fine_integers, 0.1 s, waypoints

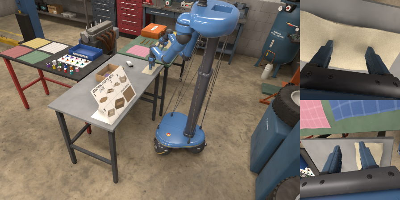R 460 -350 162, 42 0 -91, -91 1 -42, 41. L 460 -162 23, 0 0 -100, 1 100 0, 74. Base. Camera -237 1626 1093, 28 -73 -62, -91 -40 6
46038,-34958,16226,-19753,19870,-4381,4112,46011,-16196,2286,-143,-31389,22,7437,0,0,0

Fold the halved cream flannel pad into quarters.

46006,-34943,16245,-19751,19867,-4381,4112,46008,-16222,1297,-127,-31402,69,7437,-13,-13,1
